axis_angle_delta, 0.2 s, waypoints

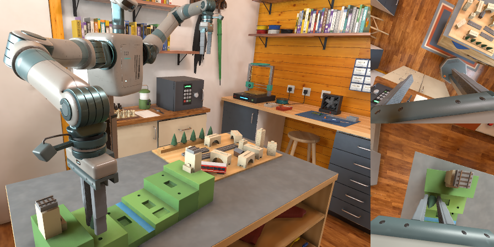R 505 -776 97, 1 1 -100, -91 42 0, 28. L 388 400 435, 0 0 -100, 0 -100 0, 128. Base. Camera 835 -1153 470, -32 90 -29, 94 35 4

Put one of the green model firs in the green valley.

right position: 0.1 -0.3 -0.8; rotation: -0.96 -0.28 -0.02 0.4; gripper: 0.1
left position: 0.0 0.0 0.0
base: 0.0 0.0 0.0
